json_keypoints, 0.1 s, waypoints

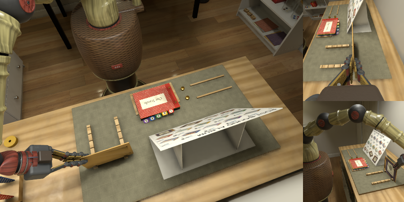R 695 -206 141, -5 64 -77, 100 4 -4, 2. Base. Camera 943 12 831, -51 11 -85, 28 96 -4
{"arm": {"points": [701.8, -282.3, 233.2, 684.4, -206.5, 141.2, 706.3, -205.6, 140.4]}, "base": [0.0, 0.0, 0.000]}

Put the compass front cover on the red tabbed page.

{"arm": {"points": [700.8, -282.1, 259.1, 684.1, -206.3, 167.1, 704.0, -205.6, 166.2]}, "base": [-0.2, -0.7, 0.000]}
